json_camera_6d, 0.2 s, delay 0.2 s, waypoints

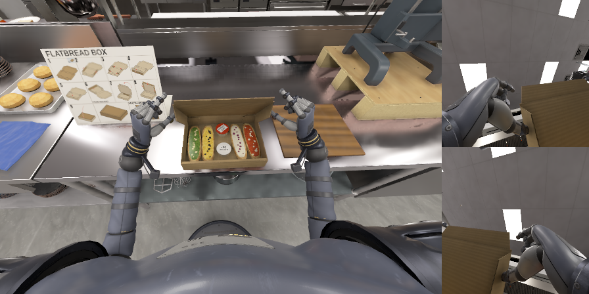R 171 -130 456, -75 -63 22, 2 -35 -94, 56, tips 15 -1 124, 15 97 126, 6 44 74, -10 40 66, -21 39 60. L -155 -116 445, 67 -70 25, 1 34 94, 56, tips 13 1 125, 15 -96 125, 6 -44 74, -10 -40 66, -21 -39 60. Base. Head -4 57. Camera 538, 0 -55 -84
{"right": {"position": [0.171, -0.130, 0.456], "rotation": [-0.663, 0.695, -0.278, 0.023, -0.352, -0.936], "gripper": 0.056, "thumb": [0.015, -0.001, 0.124], "index": [0.015, 0.097, 0.126], "middle": [0.006, 0.044, 0.074], "ring": [-0.010, 0.040, 0.066], "little": [-0.021, 0.039, 0.060]}, "left": {"position": [-0.155, -0.116, 0.445], "rotation": [0.743, 0.626, -0.237, 0.010, 0.343, 0.939], "gripper": 0.056, "thumb": [0.013, 0.001, 0.125], "index": [0.015, -0.096, 0.125], "middle": [0.006, -0.044, 0.074], "ring": [-0.010, -0.040, 0.066], "little": [-0.021, -0.039, 0.060]}, "base": [0.000, 0.000, 0.000], "head": [-0.071, 0.994]}

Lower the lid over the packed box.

{"right": {"position": [0.156, -0.115, 0.463], "rotation": [-0.355, 0.890, -0.286, -0.261, -0.389, -0.884], "gripper": 0.057, "thumb": [0.023, -0.001, 0.124], "index": [0.015, 0.096, 0.125], "middle": [0.006, 0.044, 0.074], "ring": [-0.010, 0.040, 0.066], "little": [-0.021, 0.039, 0.060]}, "left": {"position": [-0.141, -0.101, 0.452], "rotation": [0.447, 0.857, -0.256, -0.278, 0.404, 0.871], "gripper": 0.058, "thumb": [0.022, 0.004, 0.124], "index": [0.015, -0.096, 0.125], "middle": [0.006, -0.044, 0.074], "ring": [-0.009, -0.040, 0.066], "little": [-0.021, -0.039, 0.060]}, "base": [0.000, 0.000, 0.000], "head": [-0.070, 0.994]}
